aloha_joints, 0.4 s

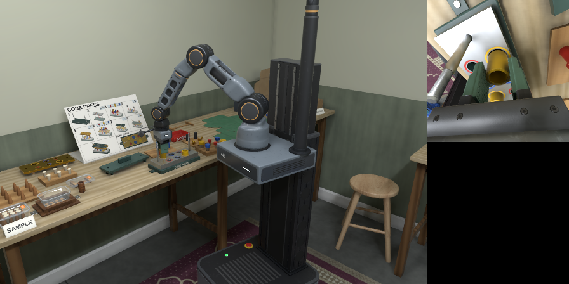R joints 54 43 105 1 32 -53, 325 -361 85, 1 0 -100, -3 -100 0, 31. Torso joints 547. Base. Camera 973 1133 733, -50 -79 -35, -85 53 -1
[0.939, 0.749, 1.837, 0.009, 0.553, -0.920, 0.33, 0.547, 0.000, 0.000, 0.000]

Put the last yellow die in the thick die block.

[0.939, 0.771, 1.832, 0.009, 0.534, -0.920, 0.01, 0.547, 0.000, 0.000, 0.000]
